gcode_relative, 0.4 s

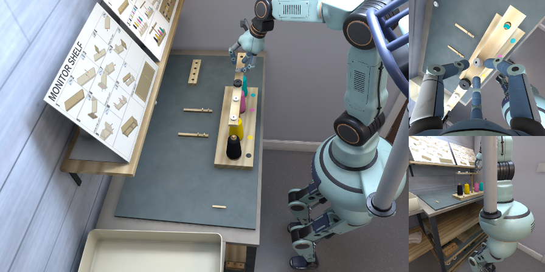R 362 -264 1163, 36 -3 -93, -93 6 -36, 35, tips 0 -25 146, 23 11 146, -23 12 146. Base. Camera 366 767 2053, 10 -61 -79, -100 -7 -8

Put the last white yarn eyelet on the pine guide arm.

G91 G1 X47.7 Y-4.1 Z2.4 A0.3 B0.2 C2.9 S36.8
M100 (thumb) 0.0 -1.1 0.9
